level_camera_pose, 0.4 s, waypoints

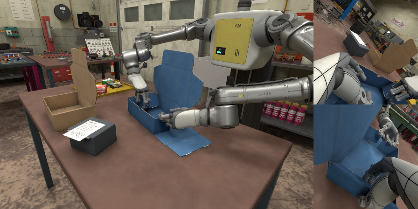R -76 340 847, -8 99 12, 52 14 -84, 42, tips 16 33 135, 26 91 136, 7 91 135, -11 45 71. L 43 306 665, -50 20 84, 84 -11 53, 14, tips 16 -30 122, 17 -73 123, 7 -47 80, -11 -43 71. Base. Camera 383, 0 38 93, 100 -1 0
R481585462492599512552514416042t500500500i500500500m500500500r500500500 L511577416450520584584489553014t500500500i500500500m500500500r500500500 B500500500

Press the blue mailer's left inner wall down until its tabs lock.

R480586463493599512551514415026t500507498i500498500m500496500r500499500 L511578416450520584584487553017i492495500m500500501
